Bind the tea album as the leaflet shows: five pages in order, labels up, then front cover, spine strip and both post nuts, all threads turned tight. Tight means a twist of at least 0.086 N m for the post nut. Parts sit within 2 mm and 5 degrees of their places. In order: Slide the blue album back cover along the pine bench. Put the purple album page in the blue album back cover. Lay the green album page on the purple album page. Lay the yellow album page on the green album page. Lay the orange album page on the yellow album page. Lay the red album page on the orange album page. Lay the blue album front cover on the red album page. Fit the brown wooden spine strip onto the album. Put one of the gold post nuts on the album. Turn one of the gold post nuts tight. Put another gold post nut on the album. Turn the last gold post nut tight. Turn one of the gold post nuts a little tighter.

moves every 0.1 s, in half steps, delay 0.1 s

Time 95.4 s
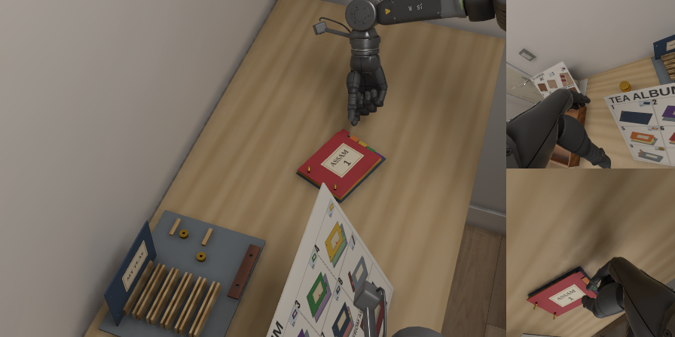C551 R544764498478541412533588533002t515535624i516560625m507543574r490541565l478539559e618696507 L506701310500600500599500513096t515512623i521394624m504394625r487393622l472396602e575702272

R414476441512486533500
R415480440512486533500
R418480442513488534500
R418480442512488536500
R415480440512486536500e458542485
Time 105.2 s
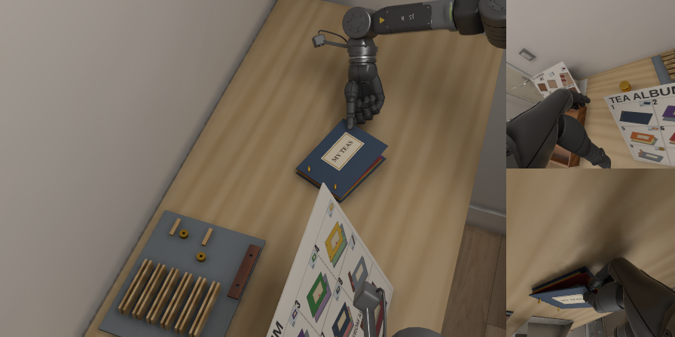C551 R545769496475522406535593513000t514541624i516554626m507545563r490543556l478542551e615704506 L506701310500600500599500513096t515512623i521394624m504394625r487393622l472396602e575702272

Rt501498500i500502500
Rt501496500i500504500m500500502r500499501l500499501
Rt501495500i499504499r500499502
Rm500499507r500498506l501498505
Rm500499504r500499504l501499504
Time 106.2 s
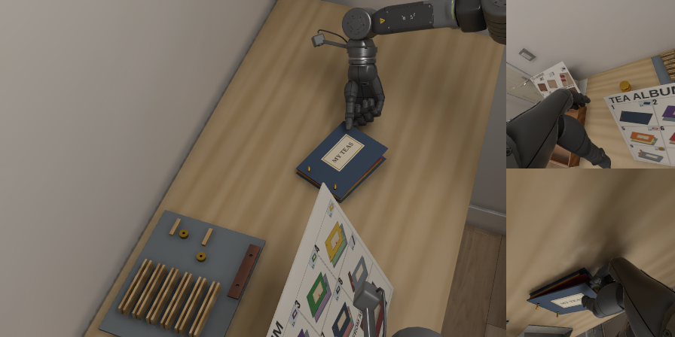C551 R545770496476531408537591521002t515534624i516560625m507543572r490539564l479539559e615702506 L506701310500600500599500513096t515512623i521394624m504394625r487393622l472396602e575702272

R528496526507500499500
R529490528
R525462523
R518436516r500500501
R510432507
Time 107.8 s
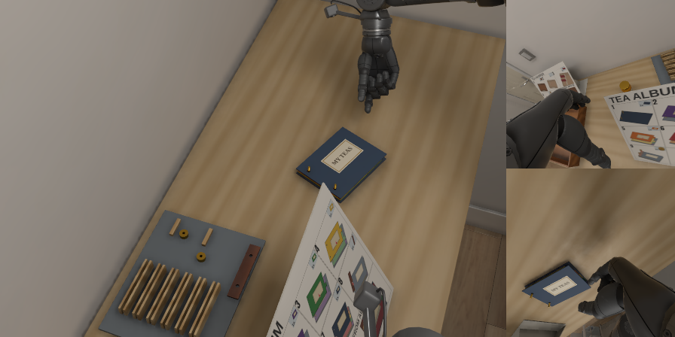C551 R552757504476536410538589525032t515516627i515582628m506544574r490540566l479539560e620688506 L506701310500600500599500513096t515512623i521394624m504394625r487393622l472396602e575702272

hold
hold
hold
hold
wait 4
R492490486504494504500t500510501i500488502
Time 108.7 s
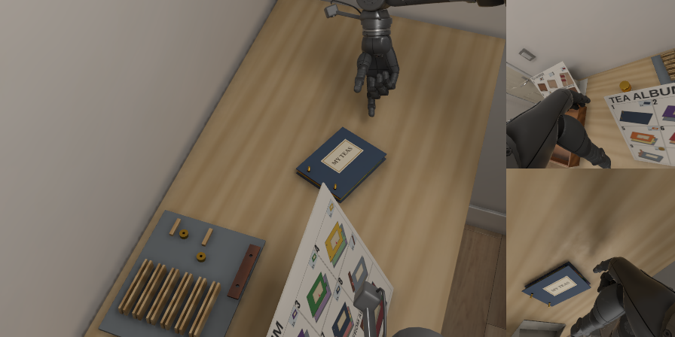C551 R552757504476536410538589525072t515488623i515606623m506544574r490540566l479539560e620688506 L506701310500600500599500513096t515512623i521394624m504394625r487393622l472396602e575702272

R480486473510486510500t500515501i500482499
R460486447519476520500t500515498i500484495
R444492423525468529500t500512492i500487487
R436498412529462533500t501512484i501488485
R432502408530460535500t501509486i502489490
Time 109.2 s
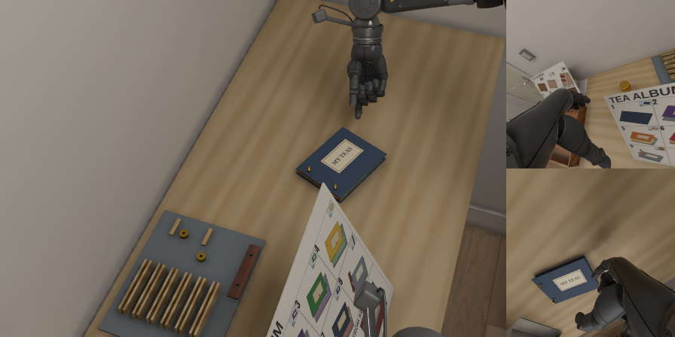C551 R544755494486544411520589541042t515507621i515584618m506544574r490540566l479539560e620688506 L506701310500600500599500513096t515512623i521394624m504394625r487393622l472396602e575702272

R430504409529460536500t501510491i502490496
R431506406529460536500t501510497i501497499
R433508409529462536500t500504499i501495498m500500499r500500499l500500499
R433508409529462536500t500500499i500497500m501500500r500501500l501500500e448590480
R435510408530460535500t500501499m500500501e440580471
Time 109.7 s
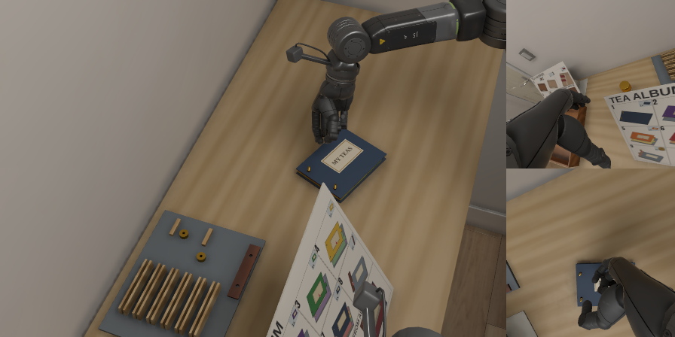C551 R527758470500564423474574562020t517522607i517571607m506544574r490540566l479539559e612707505 L506701310500600500599500513096t515512623i521394624m504394625r487393622l472396602e575702272

R436512406532460536500m500500501l500500501e436572464
R435514405532460536500t500504500
R436516406530460535500t500506499i501494498m500500498r500500499l500500499
R438520408530460538500t500501500i500500499m501500500r500499500l501500500
R440524411530460538500t501500500i500502500m500500501
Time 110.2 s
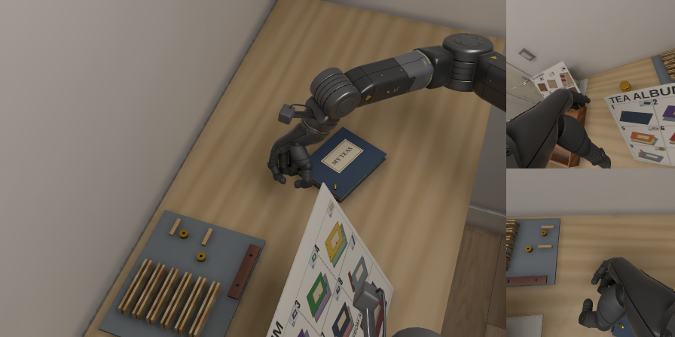C551 R509762447501583444432541560015t517525606i517567607m506543574r490541566l479539560e595726495 L506701310500600500599500513096t515512623i521394624m504394625r487393622l472396602e575702272

R443528411530460535500t500499501m500500501
R449532419527464532500
R463532444521472525500
R480530467514482517500
R493518487508492509500
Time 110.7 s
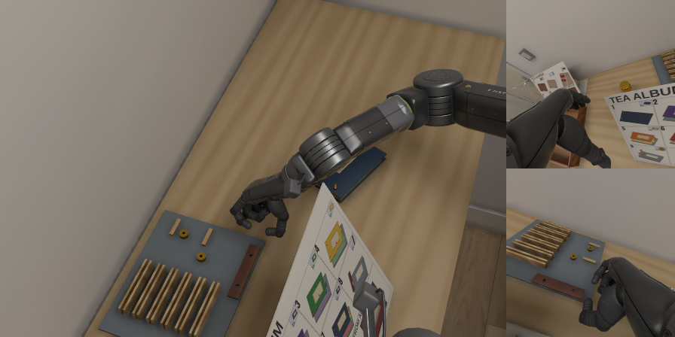C551 R494770426490593464408505538016t517525607i517569607m506543574r490540566l479539560e584736483 L506701310500600500599499513096t515512623i521394624m504394625r487393622l472396602e575702272

hold
hold
hold
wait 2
R501500501
hold
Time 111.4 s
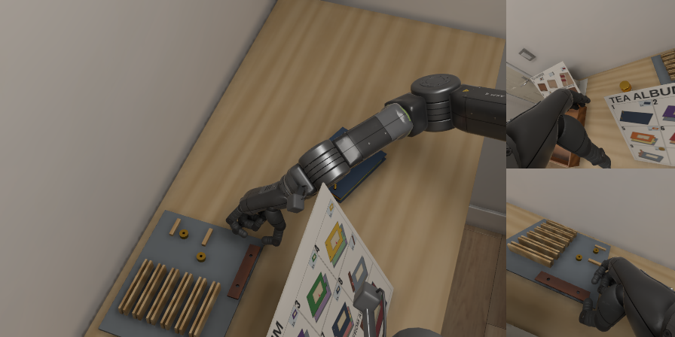C551 R493772425488594467406501535016t517525607i517569607m506543574r490540566l479539560e583737482 L506701310500600500599500513096t515512623i521394624m504394625r487393622l472396602e575702272

hold
hold
R499504493
R496512484
R494518476500500503500
R494520476
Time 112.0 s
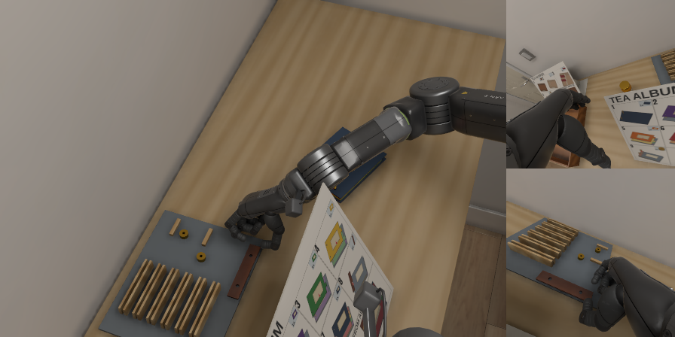C551 R492774423488594467406501535016t517525607i517569607m506543574r490540566l479539560e583738481 L506701310500600500599500513096t515512623i521394624m504394625r487393622l472396602e575702272

R495518480
R498514486
R497512489
R499510490
R500504494
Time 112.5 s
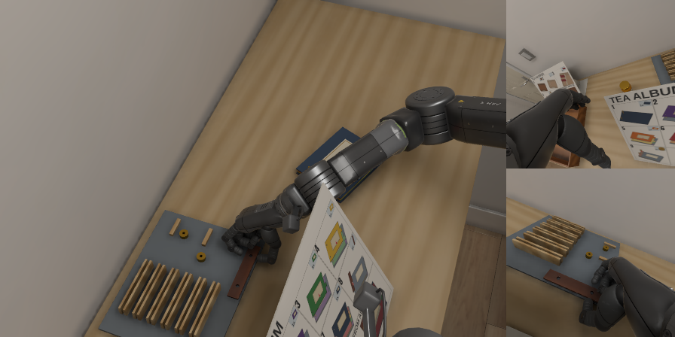C551 R490779419487593467406500535016t517525607i517569607m506543574r490540566l479539560e581741477 L506701310500600500599500513096t515512623i521394624m504394625r487393622l472396602e575702272

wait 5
R501496499
hold
hold
hold
Rt500505499i500495500
hold
Ri501495501
Ri501495500
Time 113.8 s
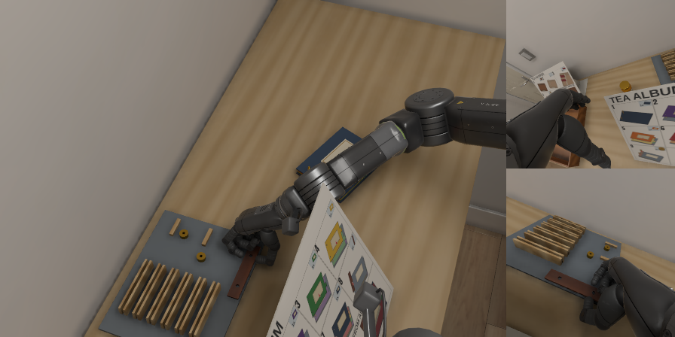C551 R490780419487593467406500535010t517529606i517565608m506543574r490540566l479539560e581741477 L506701310500600500599500513096t515512623i521394624m504394625r487393622l472396602e575702272

Ri501495500
Rt500500499i500497498m500500499r500500499l500500499
Rt501504498i501495497m500500497r500500497l500500497
Rt501508496i501493495
Rt501507497m500500497r500500497l500500497
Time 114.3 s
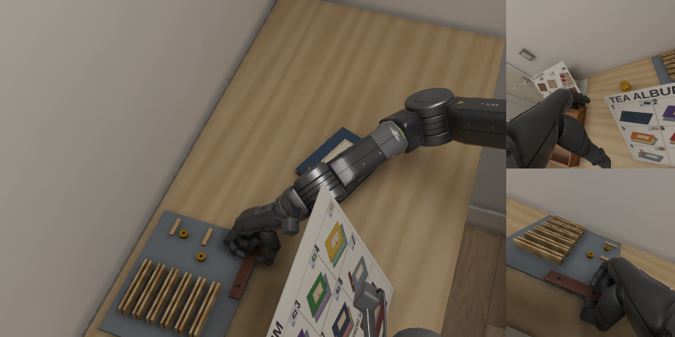C551 R490780419487593467406500535009t517529606i518562608m506543573r490540565l479539559e581741477 L506701310500600500599500513096t515512623i521394624m504394625r487393622l472396602e575702272

Rt501509496i502489495m500500497r500500497
Rm500500497r500500497l501501498
Rm500500497r500500497l501501498
R504498504
R507496513t500509496m500500497r500501497l500500498
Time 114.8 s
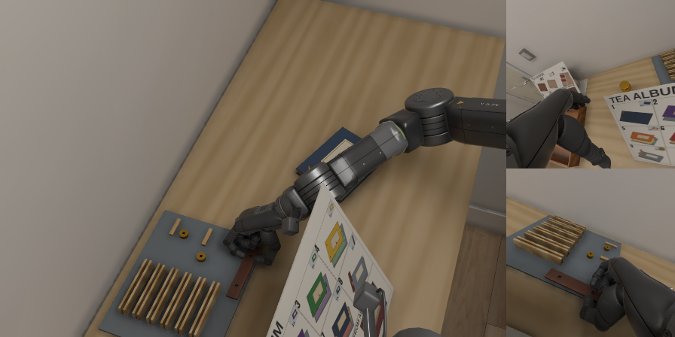C551 R490780419487593467406500535008t518530606i519563608m506543568r490540560l479540555e581741477 L506701310500600500599500513096t515512623i521394624m504394625r487393622l472396602e575702272

R511496523501500499500
R513496532504500499500i501490495m500500497l500500498
R515496533510500496500
R515496533519500493500m500501498r499501499l500501499
R513496532523500492500
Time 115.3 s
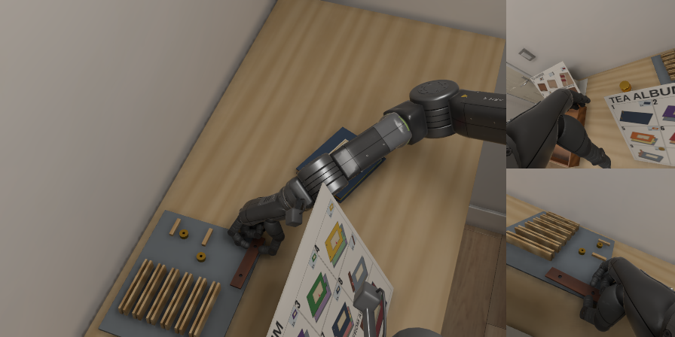C551 R492779425488595470406500535008t518530607i518562608m506543564r490541557l479540552e583739481 L506701310500600500599500513096t515512623i521394624m504394625r487393622l472396602e575702272

R513496532523500492500
R515496533524500491500m500501500r500501499l500501499
R515498533524500491500
R513496529521500491500
R512496524519500493500t499506497i501493497r500501499
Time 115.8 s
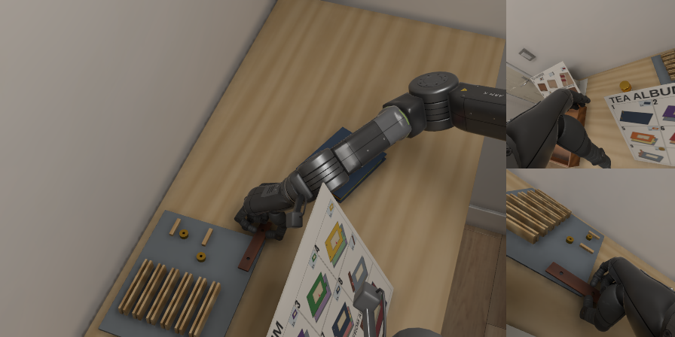C551 R496779435496599490406500535009t518530607i518562608m506545563r490542556l478542551e582736482 L506701310500600500599500513096t515512623i521394624m504394625r487393622l472396602e575702272

R509498519514500495500t499504497i501495498
Rr500501500
Rl500500501
hold
hold
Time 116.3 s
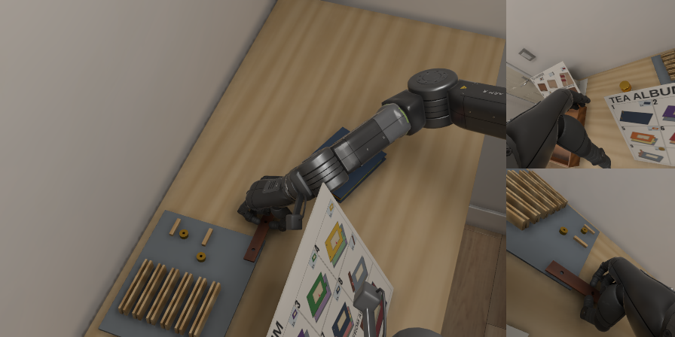C551 R498779439500600500406500535009t518530607i518563608m506545563r490543556l478542551e582734482 L506701310500600500599500513096t515512623i521394624m504394625r487393622l472396602e575702272

hold
hold
R502498496
hold
R501498499
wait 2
R504490504
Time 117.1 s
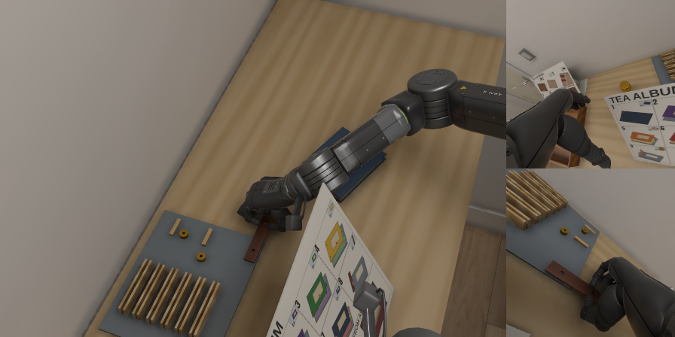C551 R497779439500600500406500535009t518530607i518563608m506545563r490543556l478542551e581734482 L506701310500600500599500513096t515512623i521394624m504394625r487393622l472396602e575702272

R507484510
R507478513500502500500
R507478516500506500500
R504476521500518500500
R503478527500530500500
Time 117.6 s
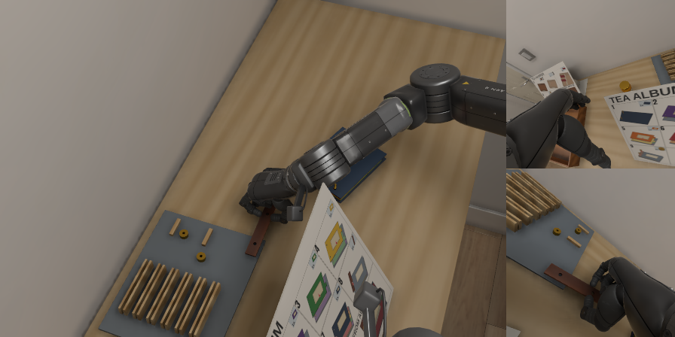C551 R499776442500600500408500538009t517530606i518563609m506545563r490543556l478542551e582732484 L506701310500600500599500513096t515512623i521394624m504394625r487393622l472396602e575702272

R503482533500536500500
R503484535500538500500
R506484538500540500500
R507486537500540500500
R512488536500538500500
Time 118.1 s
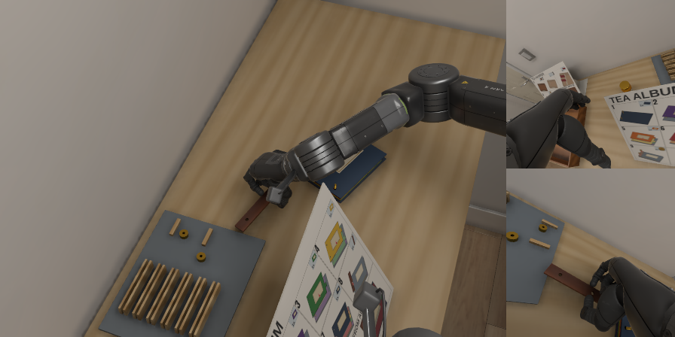C551 R499772451500600499426500567009t517530606i518563609m506545563r490543556l478542551e581732483 L506701310500600500599499513096t515512623i521394624m504394625r487393622l472396602e575702272

R513488534501538499500e491478503
R515486536501540499500e488464508
R516486534503540500500e490462510
R522488532500538500500e494468508
R526488530500538500500e497468508
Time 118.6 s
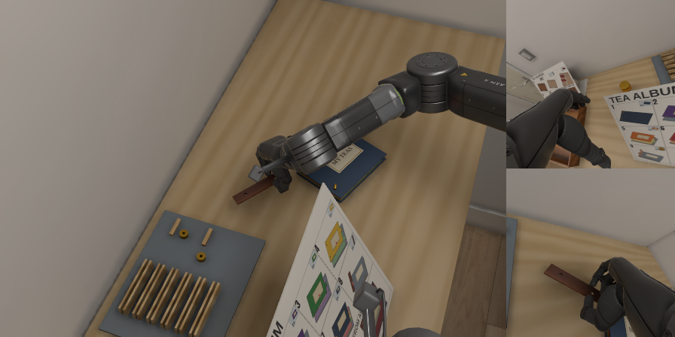C551 R503769461500600500453500588009t517530606i518563609m506545563r490543556l478542551e579726485 L506701310501600500599499513096t515512623i521394624m504394625r487393622l472396602e575703272

R530488526500540500500e496468507
R533490521501540499500e496470507
R535490514501538499500i501494497e493470504
R538492511500538500500e497472506
R541492505499540499500t500504498i501493497e498474504
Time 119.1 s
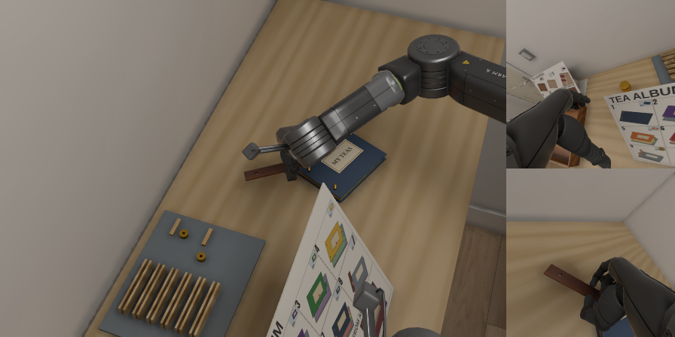C551 R511767467500600500487500599009t517530606i518563609m506545563r490543556l478542551e579718487 L506701310501600500599499513096t515512623i521394624m504394625r487393622l472396602e575702272

R542494498499540499500t500505497i501492496e496476501
R541496494501538499500t500504498i501493497e493480498
R541496491501538499500t500505497l501500499e493476498
R540498487499540499500t500506497i502492496e489466497
R539498486499540499500t500507496i502491495e487462495
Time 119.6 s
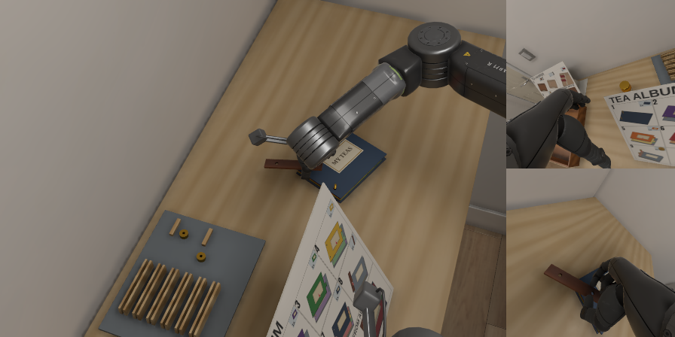C551 R521767466500600500523500597009t518530607i518563609m506545563r490543556l478542551e578711488 L506701310500600500599500513096t515512623i521394624m504394625r487393622l472396602e575702272

R537500484499538499500t500508496i501490495e489470494
R537500481500538500500t500509496e492480494
R537506478500540500500i501489495e489484491
R532508478499538499500e489482491
R525510482499532499500e488484490
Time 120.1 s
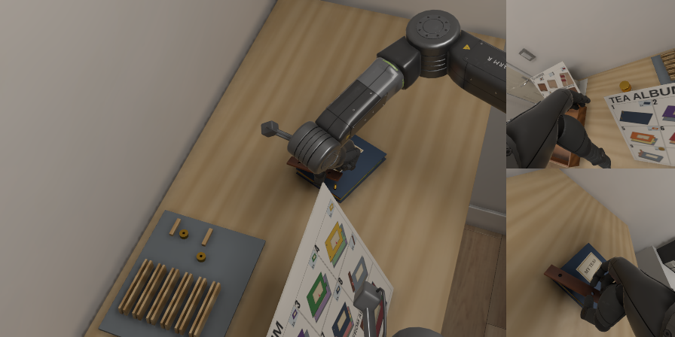C551 R530768462500600500556500583009t517530607i518563609m506545563r490543556l478542551e576704487 L506701310500600500599500513096t515512623i521394624m504394625r487393622l472396602e575702272

R517512486499526499500e493488493
R512508492500516500500t500506496i501492496e495494494
R506500497500506500500t500504497i501495497
Rl500500501
hold
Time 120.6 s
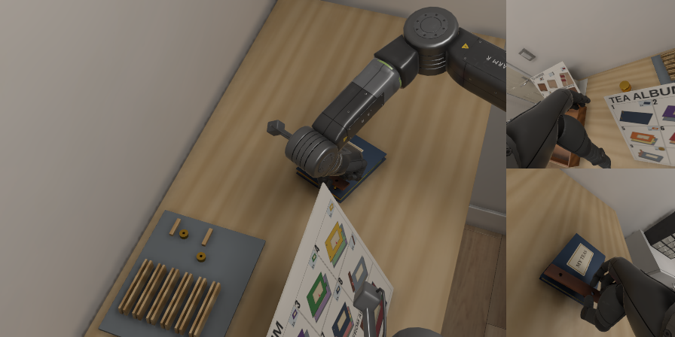C551 R534771460500600500568500573009t517530607i518563609m506545563r490543556l478542551e574701485 L506701310501600500599499513096t515512623i521394624m504394625r487393622l472396602e575702272

R501498499t500503498
hold
R500498497
R500500497e496492496
Re496488496
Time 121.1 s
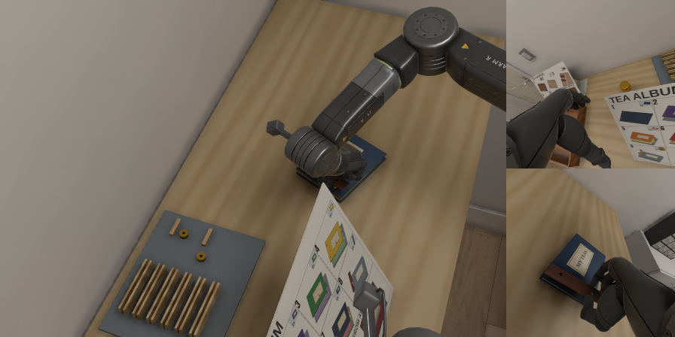C551 R533771460501600500568500573009t517530607i518563608m506545563r490543556l478542551e574701485 L506701310500600500599500513096t515512623i521394624m504394625r487393622l472396602e575702272

R501502499
R501502499e497490497
R501502499e496486496
R501500499e497486497
R501502499e497492497
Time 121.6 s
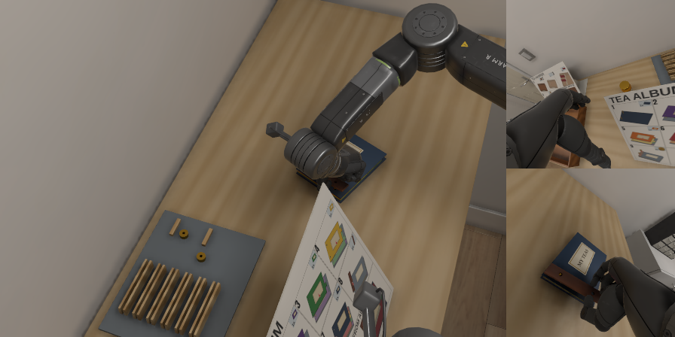C551 R533772460500600499568500573009t517530607i518563608m506545563r490543556l478542551e573698484 L506701310500600500599500513096t515512623i521394624m504394625r487393622l472396602e575702272

R503504500
R501504499
R501504499
R501506499
R503506497
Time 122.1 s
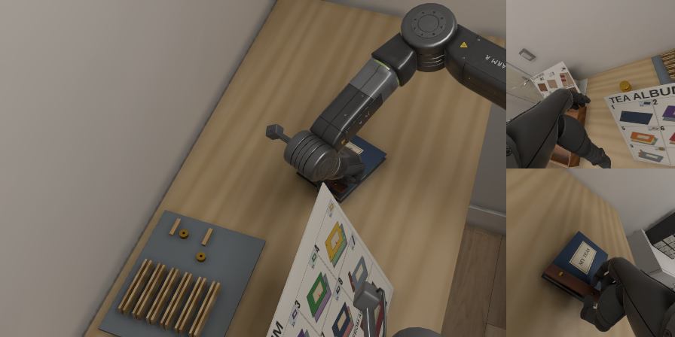C551 R533773460501600500568500573009t517530607i518563608m506545563r490543556l478542551e573698484 L506701310500600500599500513096t515512623i521394624m504394625r487393622l472396602e575702272

R503508497
R503508500
R503506500
hold
hold
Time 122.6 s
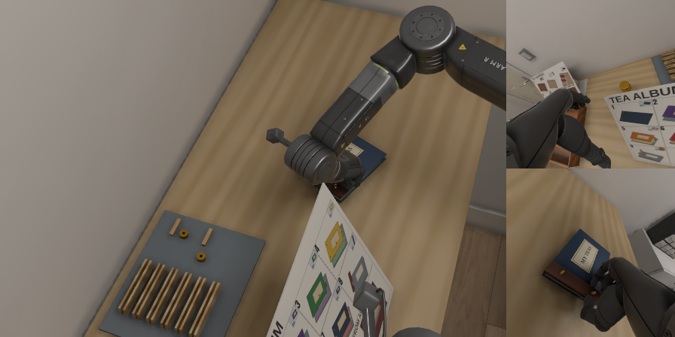C551 R533776460501600500568500573009t517530607i518563608m506545563r490543556l478542551e572699483 L506701310500600500599500513096t515512623i521394624m504394625r487393622l472396602e575702272

hold
Rt500502499i501497499
Rt500501500i500499500
Rt500499500i500501500
Rt500498500i500502500
Rt500497500i500503500
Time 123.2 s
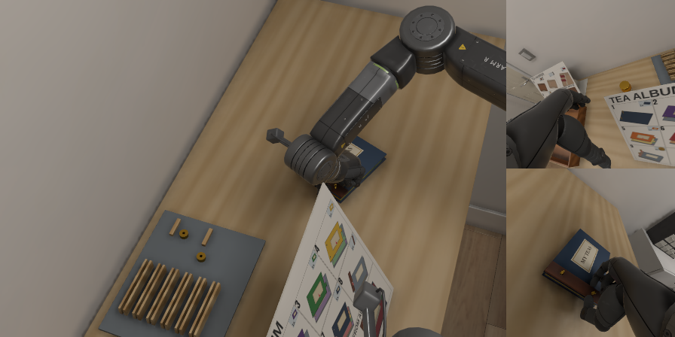C551 R533776460501600500568500573009t517530607i518563608m506545563r490543556l478542551e572699483 L506701310500600500599500513096t515512623i521394624m504394625r487393622l472396602e575702272

Rt500496500i499505500m500499505r500498503l500498503
Rm500500506r500497504l500499503
Ri500502499m500500506r500500505l500499504
Ri500500499m500500505r500499503l500500503
Rm500499505r500500502l500500503
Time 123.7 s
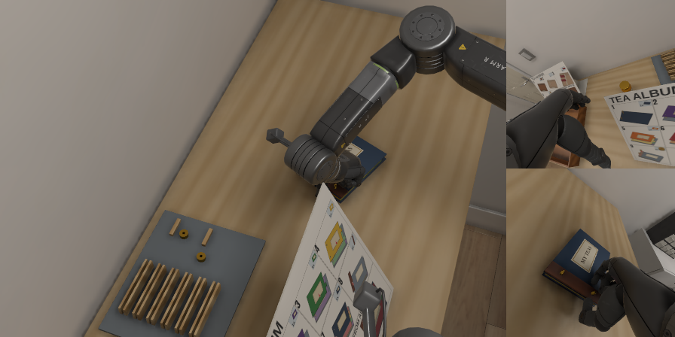C551 R533776460501600500568500573016t517525607i517568608m506545570r490541561l478541555e572699483 L506701310500600500599500513096t515512623i521394624m504394625r487393622l472396602e575702272

Rr500500502
Rr500501503
Rr500500502l501500501
R501496499r500500502
hold
R501494499r500499501l500499501
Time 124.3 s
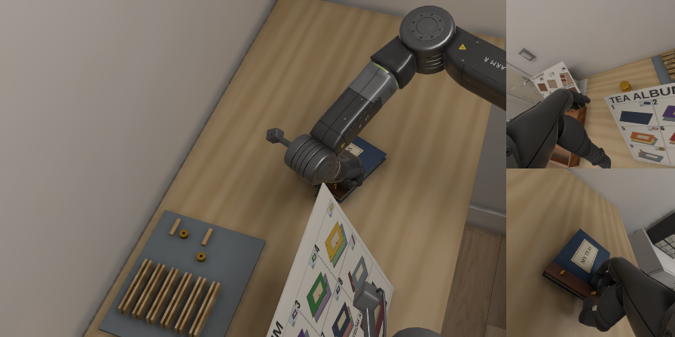C551 R533776460501600500568500573015t517525607i517568608m506544574r490541565l478541558e572699483 L506701310500600500599500513096t515512623i521394624m504394625r487393622l472396602e575702272

R501486499r500499501
R501470499500498500500
R501452499500488500500
R499432496500468500500e510464507
R490416493500450500500e508448503
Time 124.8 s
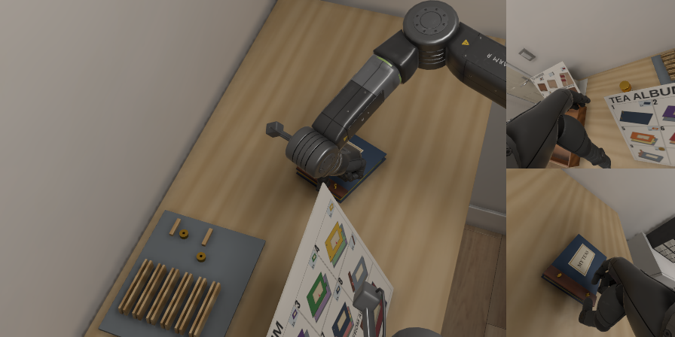C551 R533769460501600499563500578015t517525607i517568608m506544574r490540566l478540559e573697484 L506701310501600500599499513096t515512623i521394624m504394625r487393622l472396602e575702272

R479406487500436500500e510446502
R464406476501430501500e504456496
R446416466501428501500e492462483
R429436457501426501500e481464471
R416458452500428500500
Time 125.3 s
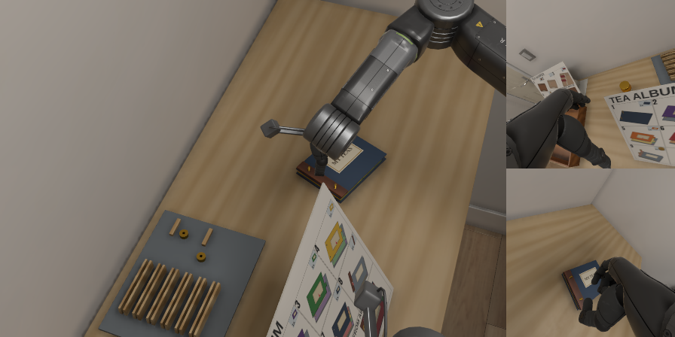C551 R523746454500600500508500600015t517525607i517568608m506544574r490540566l478540559e575684484 L507701310500600500599500513096t515512623i521394624m504394625r487393622l472396602e575702272

R411476449500428500500
R407494448501426501500
R410510448500426503500
R410522448500426503500
R411532449499426501500
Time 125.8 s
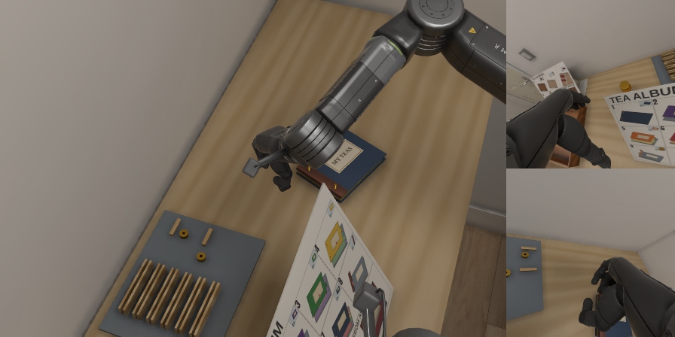C551 R499744441501600501445500583015t517525607i517568608m506544574r490540566l478540559e568681476 L506701310500600500599500513096t515512623i521394624m504394625r487393622l472396602e575702272

R412540451499426501500
R418550454497426503500
R422558455498426504500
R430568461498426504500
R440576466497430503500
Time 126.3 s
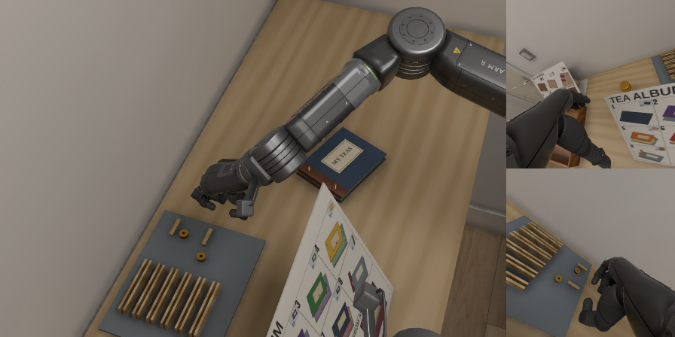C551 R476757429501600501405500530015t517525607i517568608m506544574r490540566l478540559e562689469 L506701310500600500599500513096t515512623i521394624m504394625r487393622l472396602e575702272

R457572478499440501500
R476556487497456503500
R490534495497474503500
R500516500
hold
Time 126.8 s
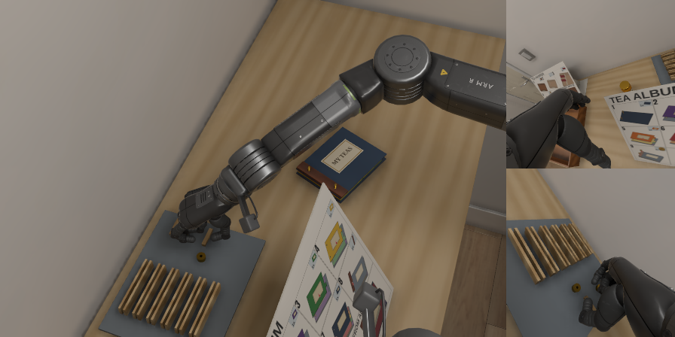C551 R468771424500600500401500489015t517525607i517568608m506544574r490540566l478540559e558699465 L506701310500600500599500513096t515512623i521394624m504394625r487393622l472396602e575702272

hold
hold
R498508486
R494520476
R495530474
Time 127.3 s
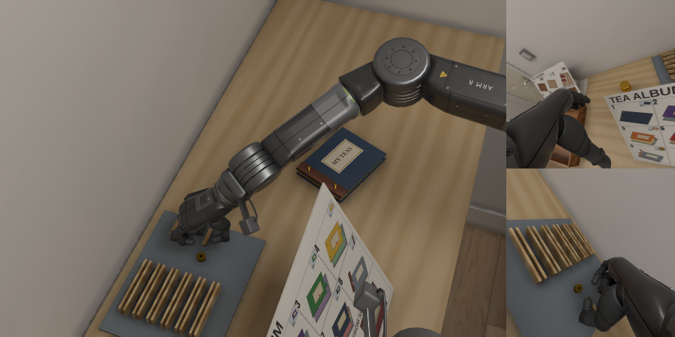C551 R468773423500600500401500490015t517525607i517568608m506544574r490540566l478540559e558700464 L506701310500600500599500513096t515512623i521394624m504394625r487393622l472396602e575702272

R498532486
R499528493
R501520499
hold
R503500500
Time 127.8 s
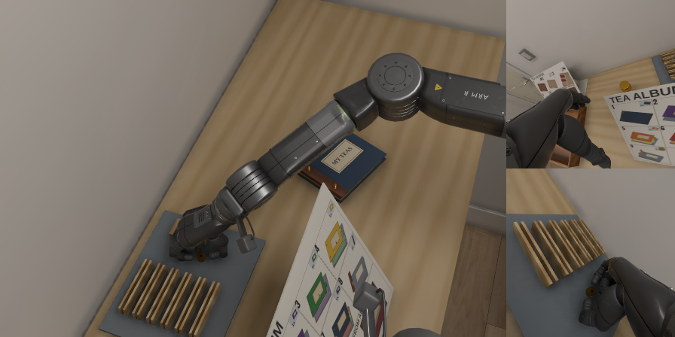C551 R467780420500600500401500490015t517525607i517568607m506544574r490540566l478540559e556705460 L506701310500600500599500513096t515512623i521394624m504394625r487393622l472396602e575702272

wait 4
R503498500
hold
hold
Rt500505500i500495501
hold
Ri500495500
Rt500502500i501495500
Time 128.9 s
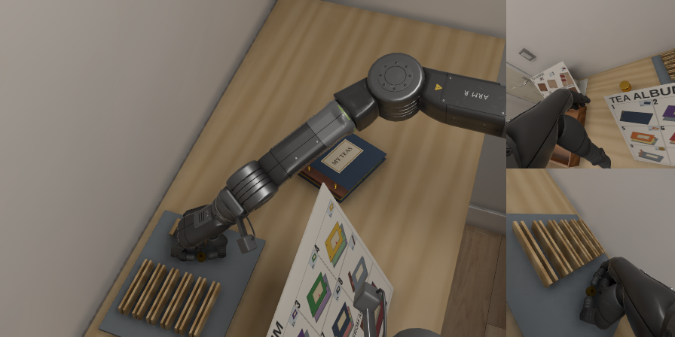C551 R467780420500600500401500490009t517529607i518564608m506544574r490540566l478540559e556705460 L506701310500600500599500513096t515512623i521394624m504394625r487393622l472396602e575702272

Ri501495500
R503498500t500502500i500495500
Rt500499499i500499499
Rt501503498i501497498m500500499r500500499l501500499
Rt501506497i501495497m500500497r500500497l501500497
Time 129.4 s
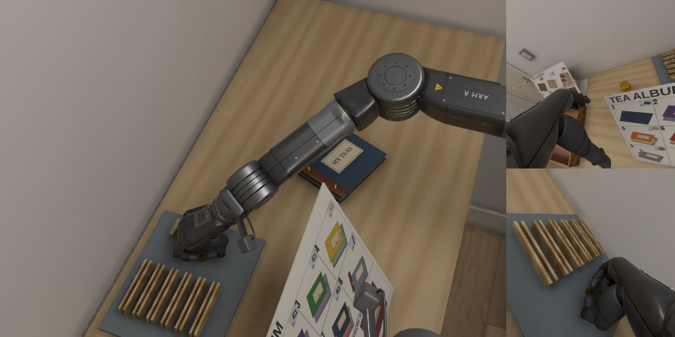C551 R467780420500600500401500490007t517530606i518560608m506544574r490540566l478540559e556705460 L506701310500600500599500513096t515512623i521394624m504394625r487393622l472396602e575702272

Rt501507497i501494497
Rt500507497i501492497m500500497r500500497l501500498
Rm500500497r500500497l500500498
Rm500500497l500500498
Rm500500497r500500497l500500498
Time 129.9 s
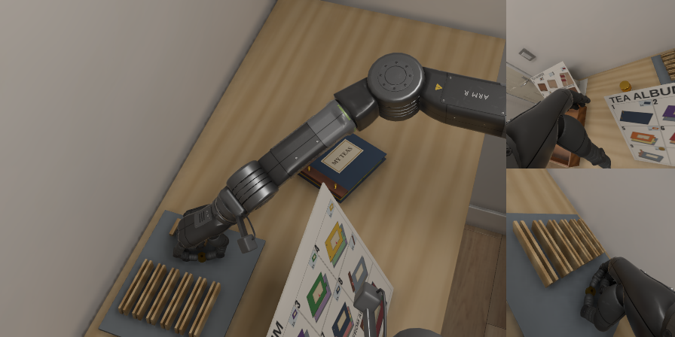C551 R467780420500600500401500490005t518532606i518560608m507544569r490540561l479540555e556705460 L506701310500600500599500513096t515512623i521394624m504394625r487393622l472396602e575702272

R503494500
R503488500m500500497r500501497l500501498
R501482499
R501478499m500500497l500501498
R504474507500502500500m500501498r499501499
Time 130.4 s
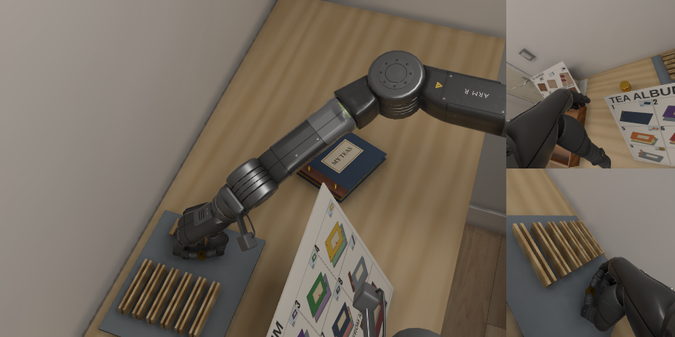C551 R467778420500600500401500490004t518532606i518560608m507544565r491541558l479541552e556704460 L506701310501600500599499513096t515512623i521394624m504394625r487393622l472396602e575702272

R508472520500506500500
R517474544500514500500
R530474573500524500500i502491495r500501499l500501499
R545476592501528499500
R557478595500530500500
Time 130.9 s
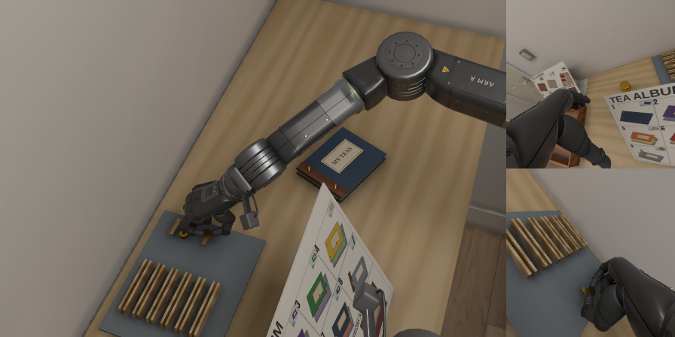C551 R472771434500600500400500505005t518532606i518560608m507545563r490542556l478542551e563699472 L506701310501600500599499513096t515512623i521394624m504394625r487393622l472396602e575702272

R568484590500530500500
R575486583500530500500
R584486572500530497500e565484563
R592488562500532497500
R599490550501532499500
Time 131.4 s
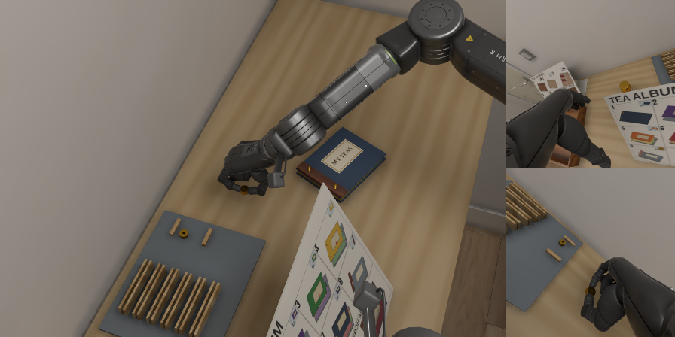C551 R490768454500600500404500530005t518532606i519560608m507545563r490542556l478542551e576696487 L506701310501600500599499513096t515512623i521394624m504394625r487393622l472396602e575702272

R606496540501530499500
R610498526501530499500
R613500515501530499500
R610502503499530499500
R609510493500530497500
